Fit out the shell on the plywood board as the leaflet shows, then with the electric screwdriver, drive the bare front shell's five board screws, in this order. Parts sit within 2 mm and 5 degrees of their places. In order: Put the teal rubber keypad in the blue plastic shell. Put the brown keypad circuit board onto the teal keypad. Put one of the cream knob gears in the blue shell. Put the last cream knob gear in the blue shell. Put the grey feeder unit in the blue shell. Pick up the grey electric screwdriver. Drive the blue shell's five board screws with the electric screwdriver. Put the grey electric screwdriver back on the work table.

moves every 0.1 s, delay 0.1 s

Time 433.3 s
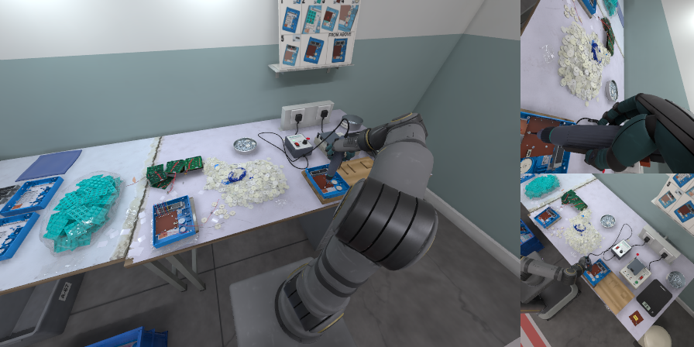C545 R566597368516589542408498539031t513515605i521558606m506558605e535549279 E483545

hold
hold
hold
hold
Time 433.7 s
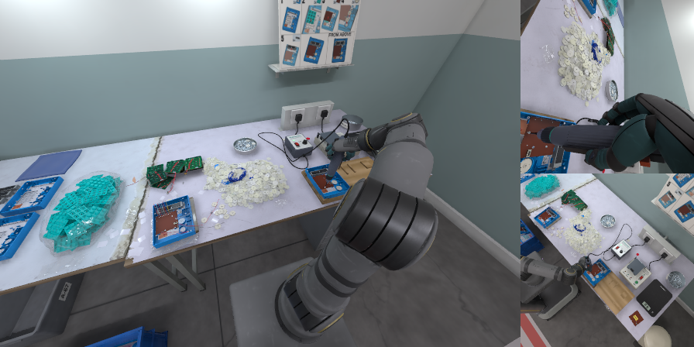C545 R566597368516589542408498539031t513515605i521558606m506558605e535549279 E483545

hold
hold
hold
hold
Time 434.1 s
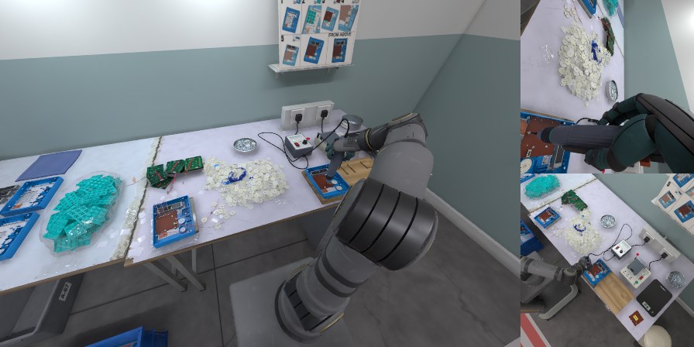C545 R566597368516589542408498539031t513515605i521558606m506558605e535549279 E483545

hold
hold
hold
R499499499
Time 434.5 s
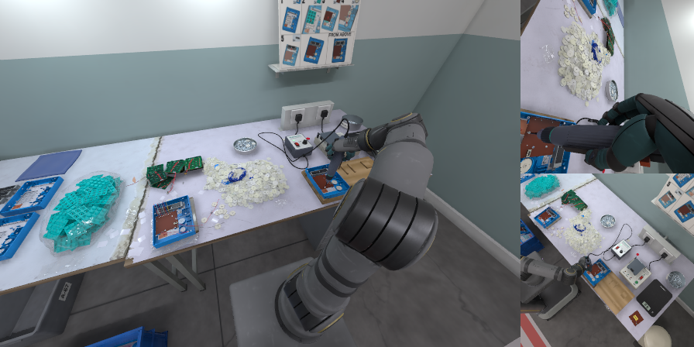C545 R566597368516589542408498539031t513515605i521558606m506558605e535549279 E483545

hold
hold
R500498500
hold
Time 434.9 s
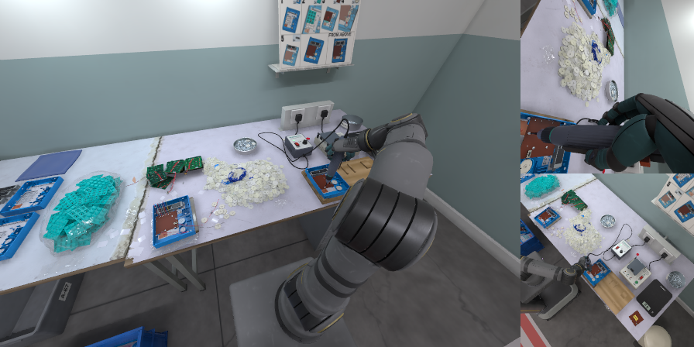C545 R566597367516589542408498539031t513515605i521558606m506558605e535549279 E483545

hold
R500499500
hold
hold
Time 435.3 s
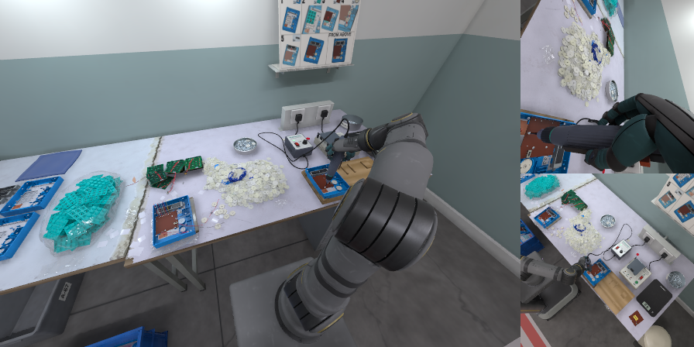C545 R566597367516589542408498539031t513515605i521558606m506558605e535549279 E483545

hold
hold
hold
R500500501
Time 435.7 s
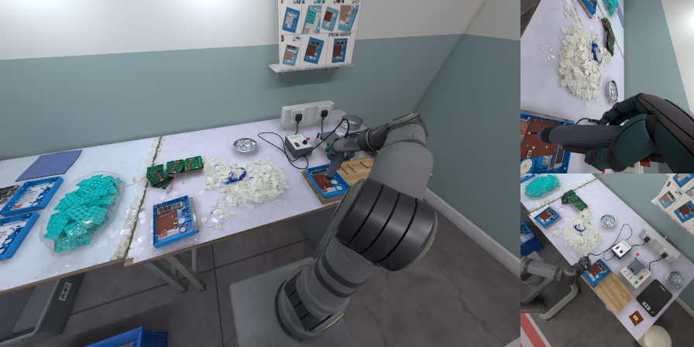C545 R566597367516589542408498539031t513515605i521558606m506558605e535549279 E483545

hold
hold
hold
hold
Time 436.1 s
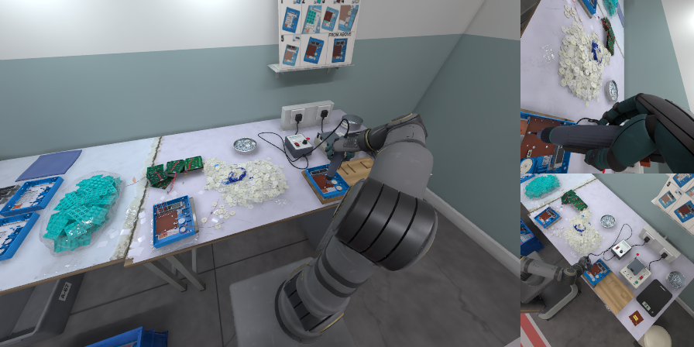C545 R566597367516589542408498539031t513515605i521558606m506558605e535549279 E483545

hold
hold
hold
hold
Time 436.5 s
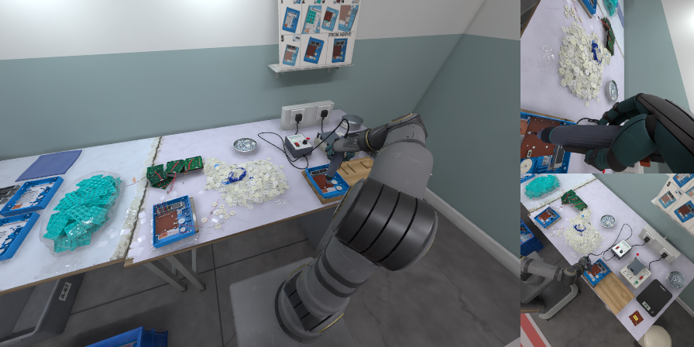C545 R566597367516589542408498539031t513515605i521558606m506558605e535549279 E483545

R500500500
R500501500
hold
R499501500
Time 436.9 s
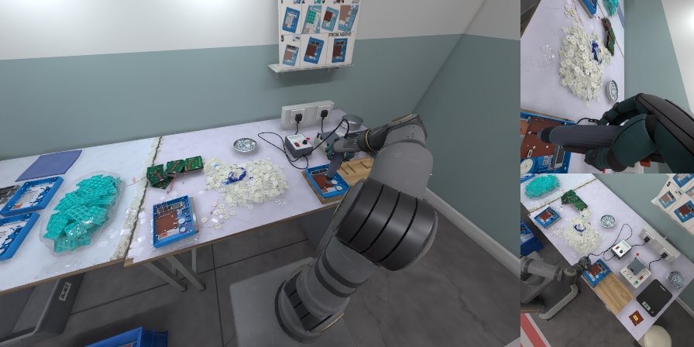C545 R566597367516589542408498539031t513515605i521558606m506558605e535549279 E483545

R499501500
hold
R500501500
R500501500
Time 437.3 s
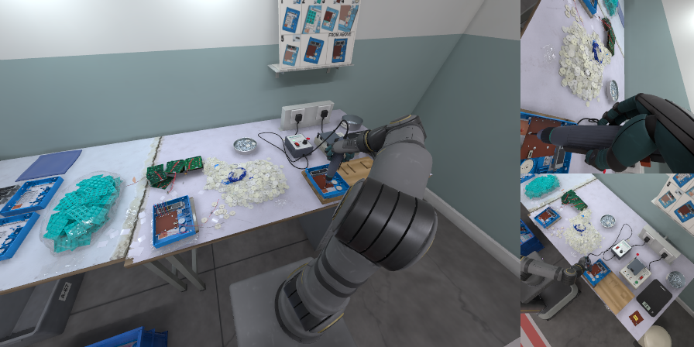C545 R566598367516589542408498539031t513515605i521558606m506558605e535549279 E483545

R500502500
hold
R500501501
R500502501t502515497i498492498
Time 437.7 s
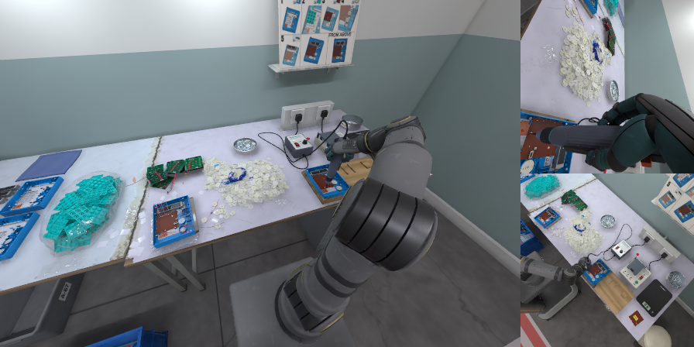C545 R566599367516589542408498539031t512515605i521558606m506558605e535549279 E483545

hold
R500500500
hold
hold
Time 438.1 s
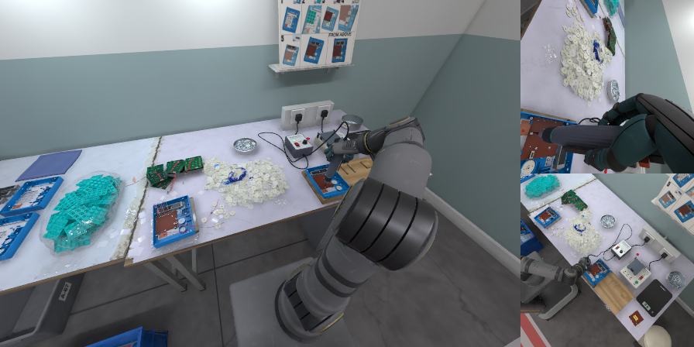C545 R566599367516589542408498539031t513514605i520558606m506558605e535549279 E483545

hold
hold
hold
hold
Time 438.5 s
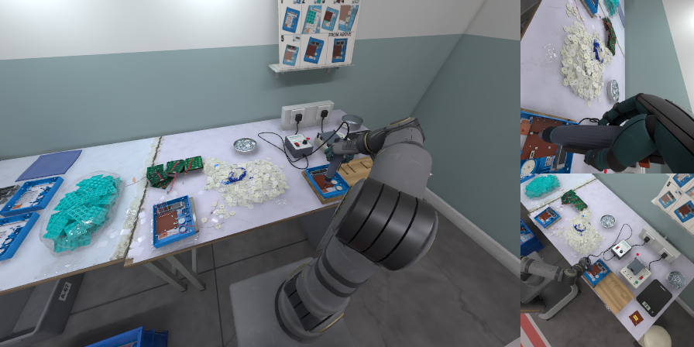C545 R566599367516589542408498539031t513514605i520558606m506558605e535549279 E483545

hold
hold
hold
hold
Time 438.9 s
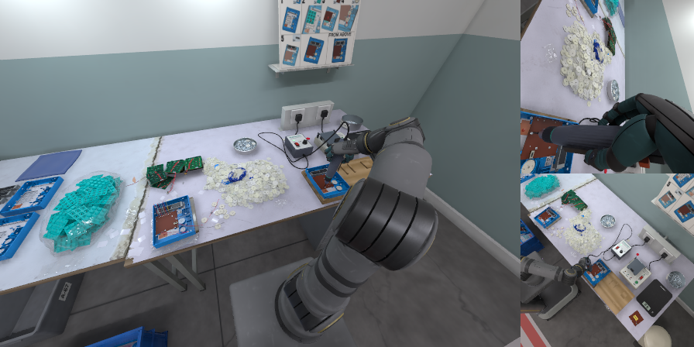C545 R566599367516589542408498539031t513514605i520558606m506558605e535549279 E483545

hold
hold
hold
hold
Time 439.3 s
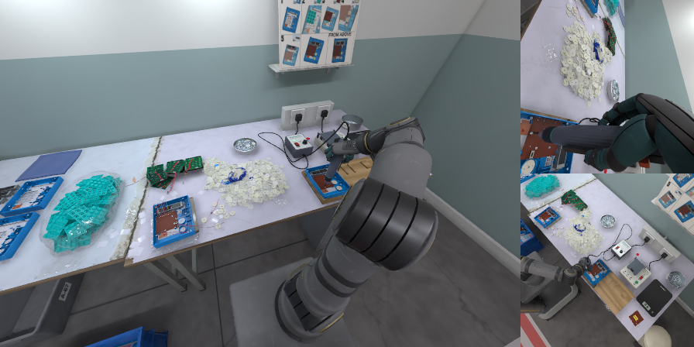C545 R566599367516589542408498539031t513514605i520558606m506558605e535549279 E483545

hold
hold
hold
hold
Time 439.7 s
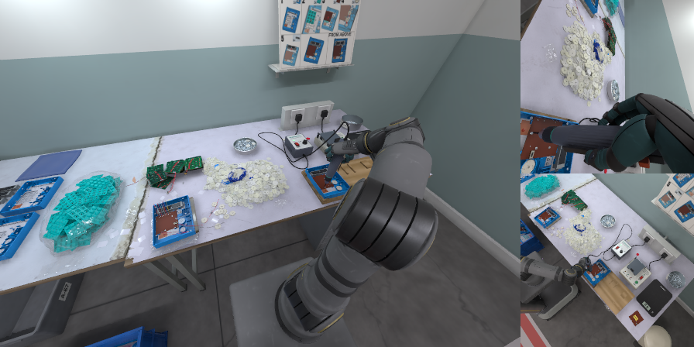C545 R566599367516589542408498539031t513514605i520558606m506558605e535549279 E483545

hold
hold
hold
hold
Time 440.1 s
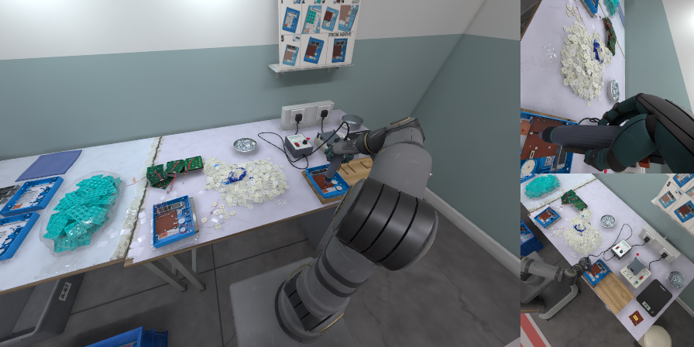C545 R566599367516589542408498539031t513514605i520558606m506558605e535549279 E483545

hold
hold
Rt499516497i499492498
hold
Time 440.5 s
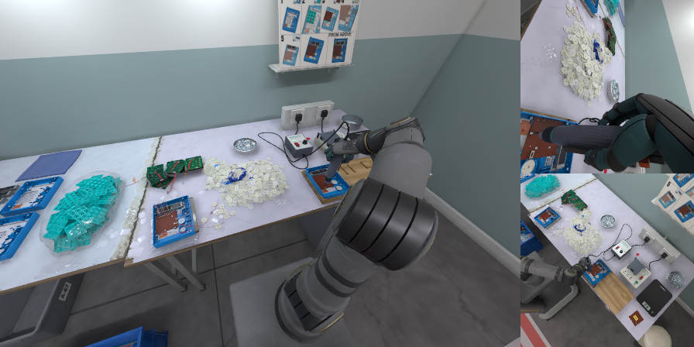C545 R566599367516589542408498539031t513514605i520558606m506558605e535549279 E483545

hold
hold
hold
hold
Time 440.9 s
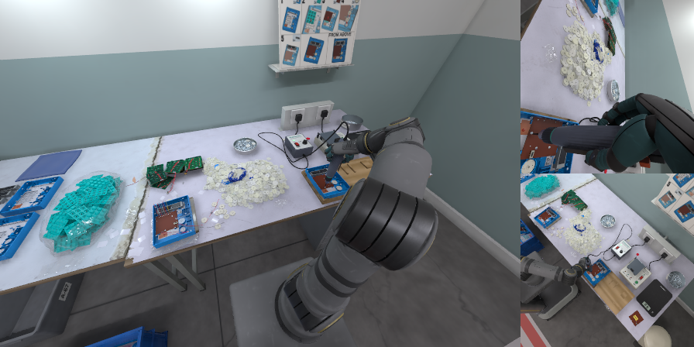C545 R566599367516589542408498539031t512514605i521558605m506558605e535549279 E483545

hold
hold
hold
hold
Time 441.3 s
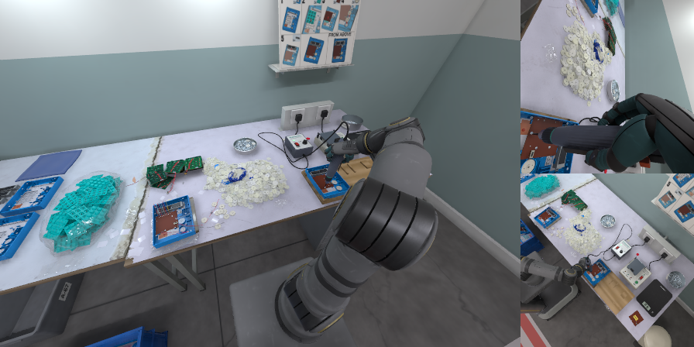C545 R566599367516589542408498539031t512514605i521558605m506558605e535549279 E483545

hold
hold
Rt501516497
hold
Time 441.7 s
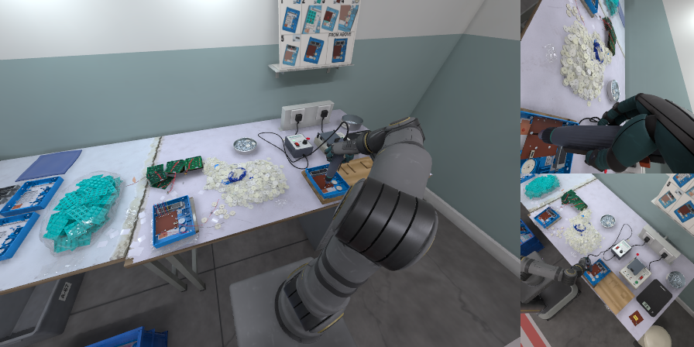C545 R566599367516589542408498539031t512514605i521558605m506558605e535549279 E483545

hold
hold
R499497500
R499495500
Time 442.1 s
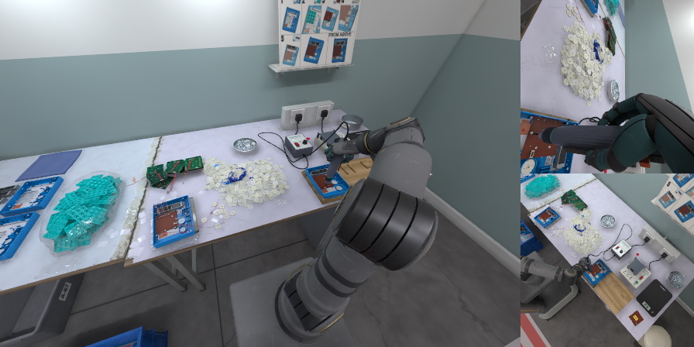C545 R566599367516589542408498539031t513514605i521558605m506558605e535549279 E483545

R500494500
R500494500
hold
hold
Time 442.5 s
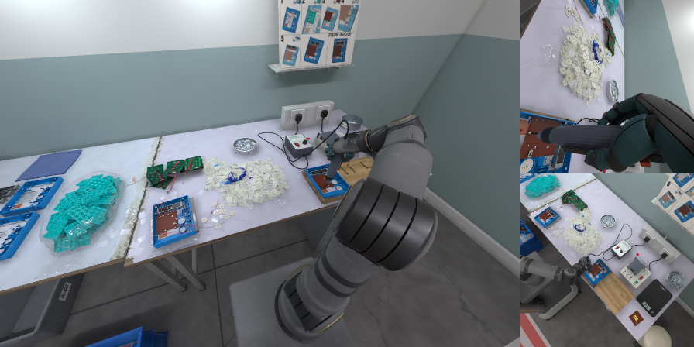C545 R566598367516589542408498539031t513514605i521558605m506558605e535549279 E483545

hold
hold
hold
hold
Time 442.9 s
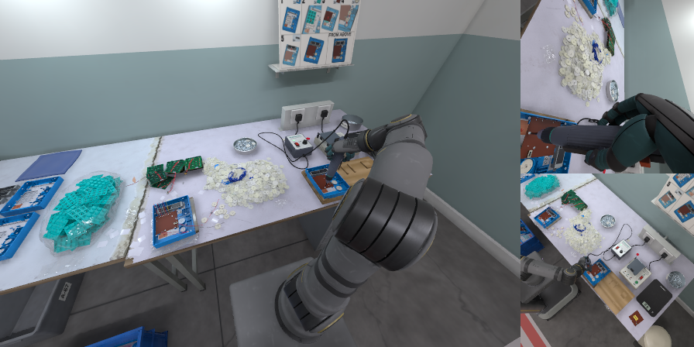C545 R566598367516589542408498539031t513514605i521558605m506558605e535549279 E483545

hold
hold
hold
hold
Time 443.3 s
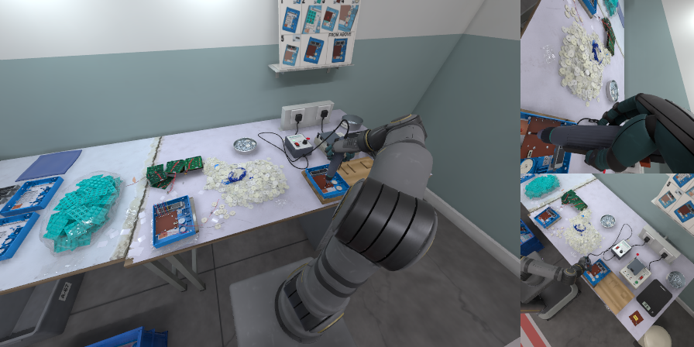C545 R566598367516589542408498539031t513514605i521558605m506558605e535549279 E483545

Rt502516497
hold
hold
hold
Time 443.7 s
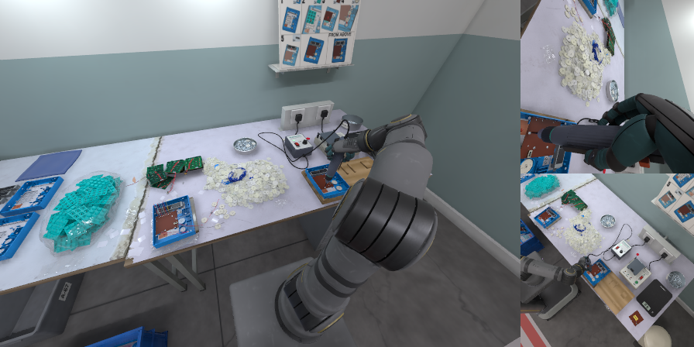C545 R566598367516589542408498539031t514514605i521558605m506558605e535549279 E483545

hold
hold
hold
R501498500
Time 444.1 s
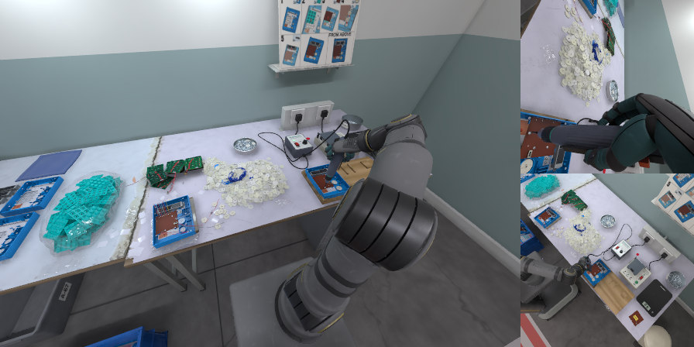C545 R566598367516589542408498539031t514514605i521558605m506558605e535549279 E483545

hold
hold
R501499500
hold
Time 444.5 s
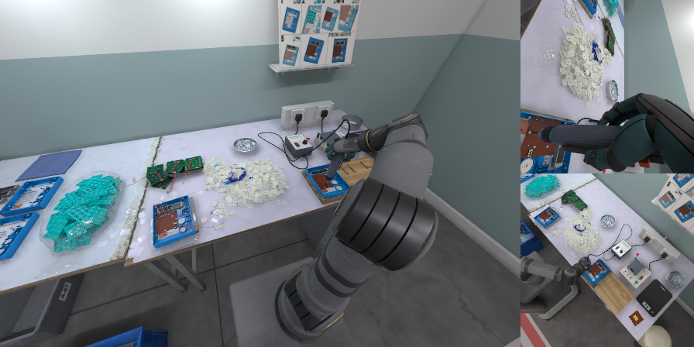C545 R566597367516589542408498539031t514514605i521558605m506558605e535549279 E483545

Rt500516497m499493498
hold
hold
hold
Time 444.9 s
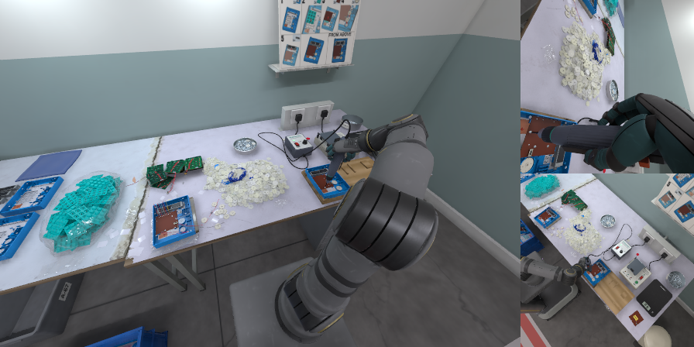C545 R566597367516589542408498539031t514514605i521558605m505558605e535549279 E483545

hold
hold
R500500500
hold
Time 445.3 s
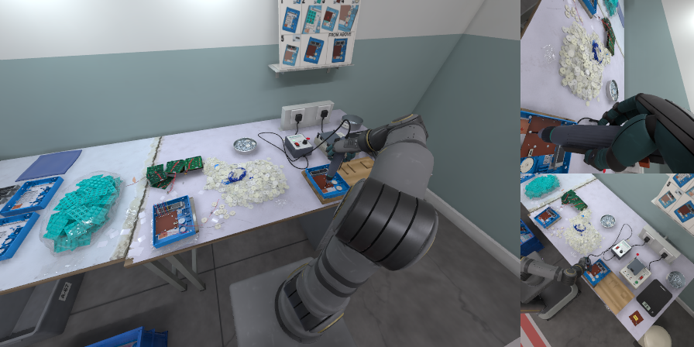C545 R566597367516589542408498539031t514514605i521558605m505558606e535549279 E483545

hold
hold
R499499500t499516497
hold
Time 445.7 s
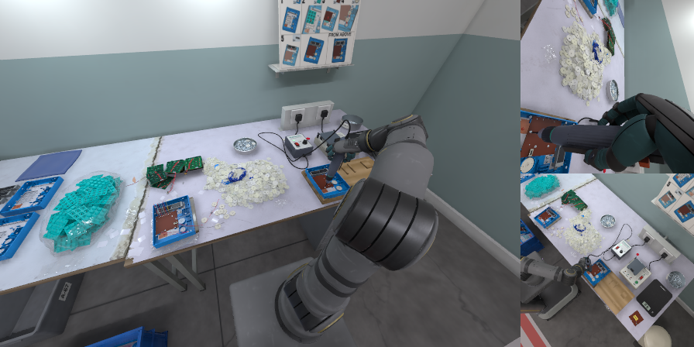C545 R566598367516589542408498539031t514514605i521558605m505558606e535549279 E483545

hold
hold
R500499499
hold
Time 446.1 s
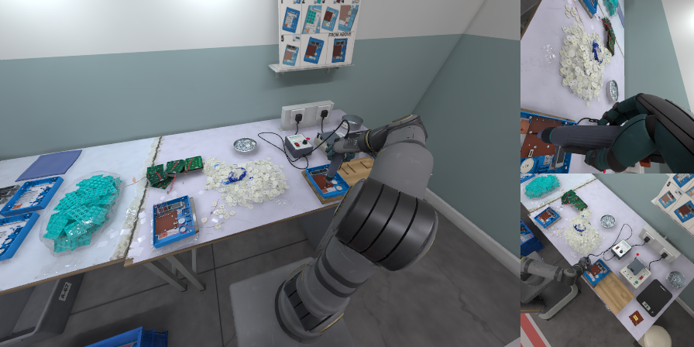C545 R566598367516589542408498539031t513514605i521558605m505558606e535549279 E483545

R499499499
hold
hold
R500499500
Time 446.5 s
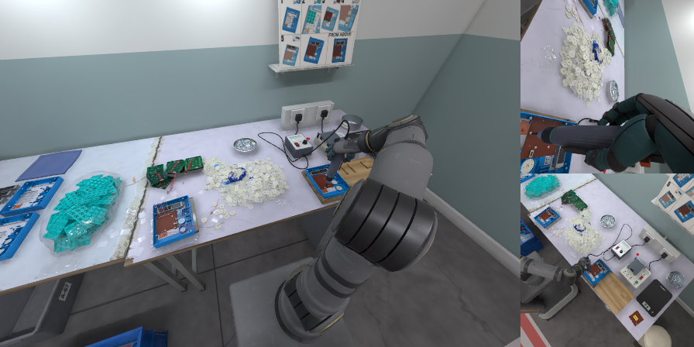C545 R566598367516589542408498539031t513514605i521558605m505558606e535549279 E483545

hold
hold
hold
hold
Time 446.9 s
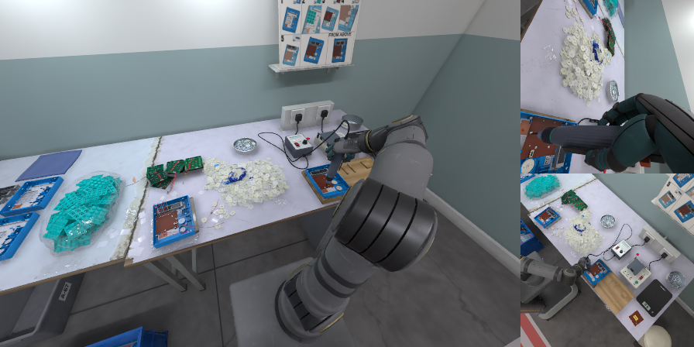C545 R566598367516589542408498539031t513514605i521558605m505558606e535549279 E483545

hold
hold
hold
R499499501
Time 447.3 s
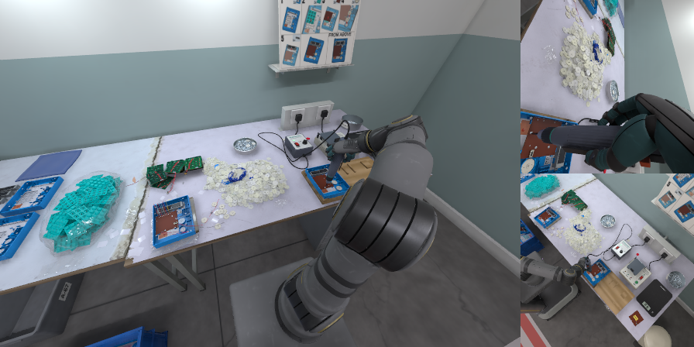C545 R566598367516589542408498539031t513514605i521558605m505558606e535549279 E483545

hold
hold
hold
hold
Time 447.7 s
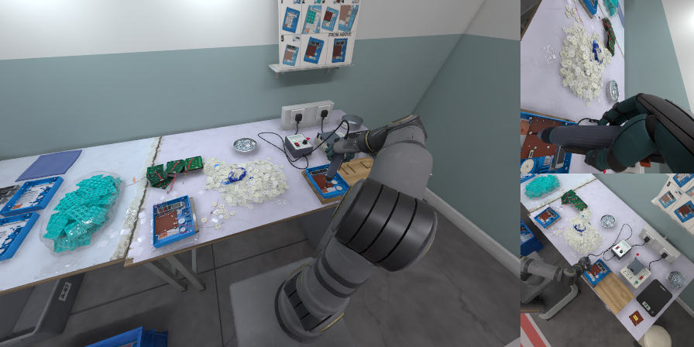C545 R566598367516589542408498539031t513514605i521558605m505558606e535549279 E483545

hold
hold
hold
hold
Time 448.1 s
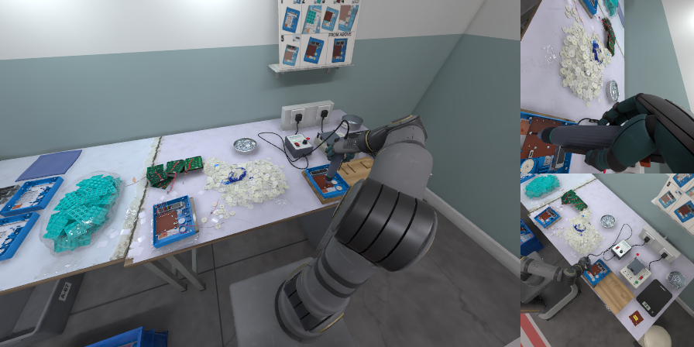C545 R566598367516589542408498539031t513514605i521558605m505558606e535549279 E483545

R499500500
R499501500
hold
R500501501
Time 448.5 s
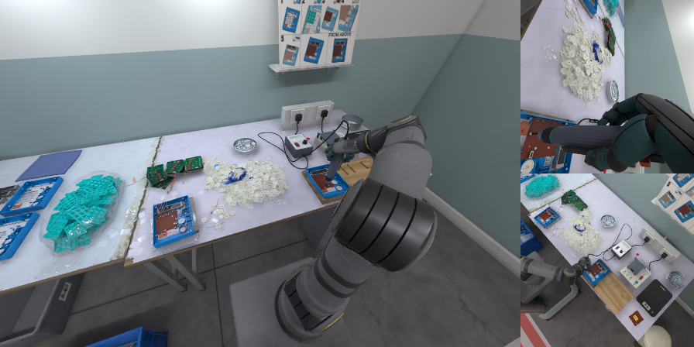C545 R566598367516589542408498539031t513514605i521558605m505558606e534549279 E483545

R500501501
R500502501
R500502500
R500502500
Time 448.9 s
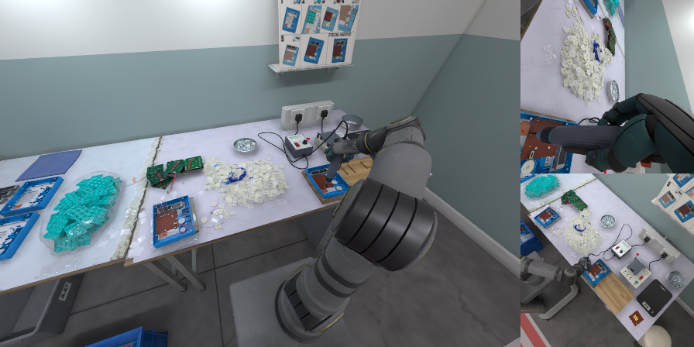C545 R566599367516589542408498539031t512514605i521558605m505558606e535549279 E483545

hold
R500500500
Rt502515498i498492498m501492497
hold
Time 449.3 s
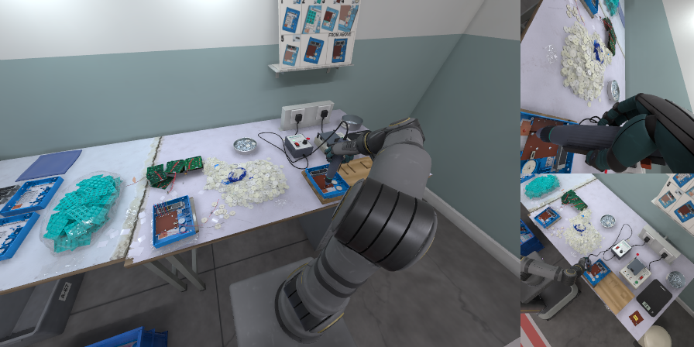C545 R566600367516589542408498539031t512514605i521558605m505558606e535549279 E483545

hold
hold
hold
hold
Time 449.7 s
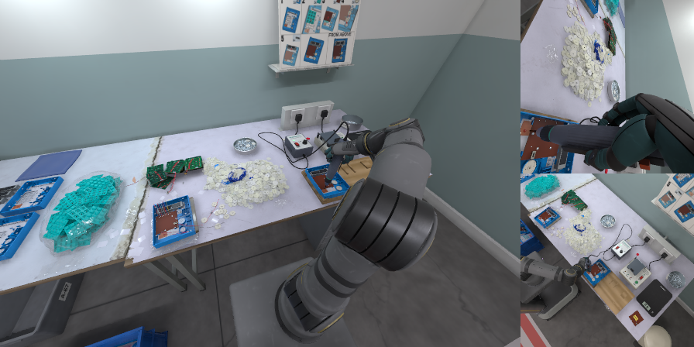C545 R566600367516589542408498539032t513514605i520558605m506558606e535549279 E483545

hold
hold
hold
hold
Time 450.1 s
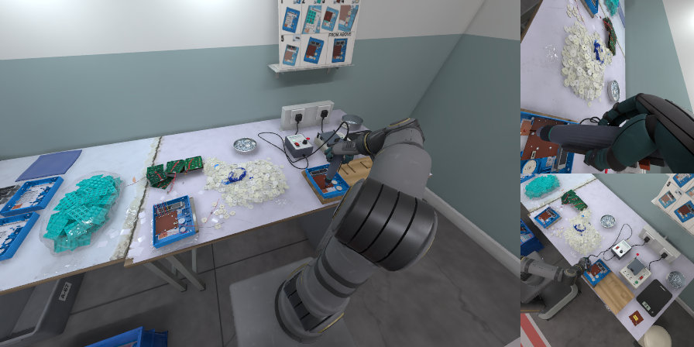C545 R566600367516589542408498539032t513514605i520558605m506558606e535549279 E483545

hold
hold
hold
hold
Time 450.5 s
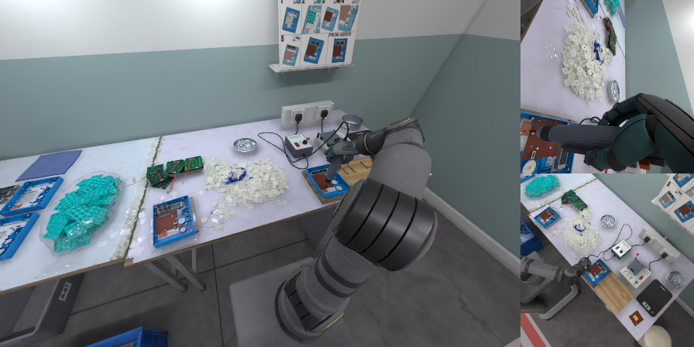C545 R566600367516589542408498539032t513514605i520558605m506558606e535549279 E483545

hold
hold
R500496500
R500494500
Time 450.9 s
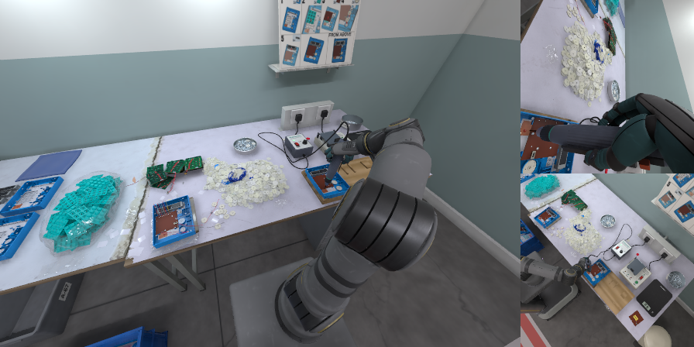C545 R566600367516589542408498539032t513514605i520558605m506558606e535549279 E483545

R500492500
R499492501
hold
hold
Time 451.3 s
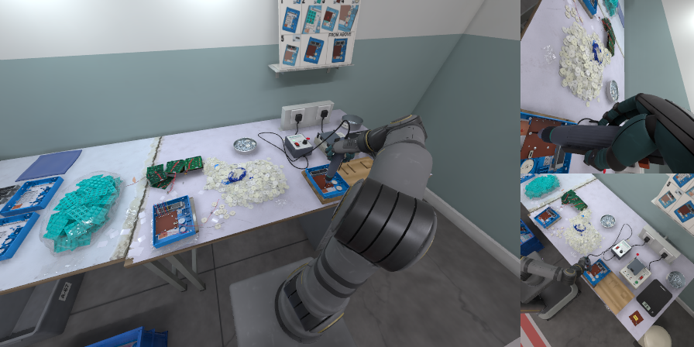C545 R566597367516589542408498539032t513514605i520558605m506558605e534549279 E483545

R500498500
hold
hold
R500499500
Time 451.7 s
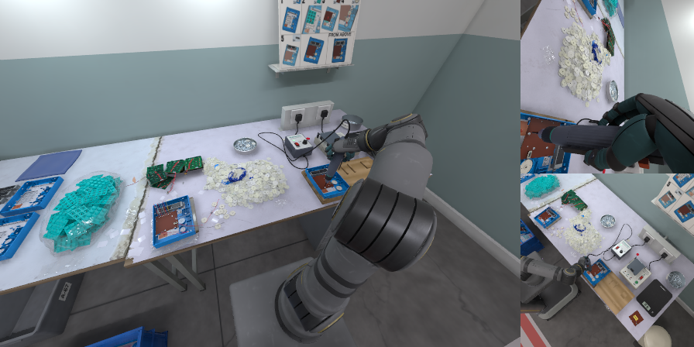C545 R566597367516589542408498539032t513514605i520558605m506558605e534549279 E483545

hold
hold
hold
hold
